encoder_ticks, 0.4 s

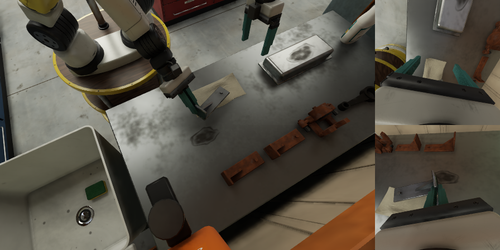R joints -47 30 -8 126 55 -19 -42, 556 168 80, 63 24 -74, 36 -93 0, 8. L joints 43 9 5 108 -2 49 -129, 465 464 168, 18 0 -98, 98 -1 18, 100. Camera 815 13 629, -36 17 -92, 47 88 -3
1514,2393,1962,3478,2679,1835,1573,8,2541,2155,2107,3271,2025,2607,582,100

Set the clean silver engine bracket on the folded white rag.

1323,2435,1950,3437,3124,1684,1459,0,2541,2155,2107,3271,2025,2607,583,100
